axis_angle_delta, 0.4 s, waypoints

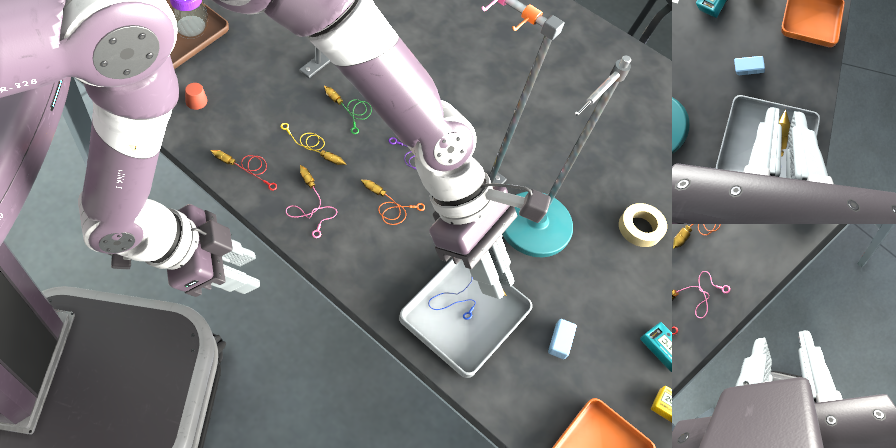R 365 -6 91, 54 20 -82, 34 -94 -1, 30. L 683 6 146, 48 -30 -83, -53 -85 0, 12. Camera 514 -415 963, -4 50 -87, 99 15 4

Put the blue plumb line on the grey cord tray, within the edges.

right position: 0.0 0.0 0.0
left position: 0.1 0.0 -9.1; rotation: -0.33 -0.92 0.20 0.4; gripper: 0.0
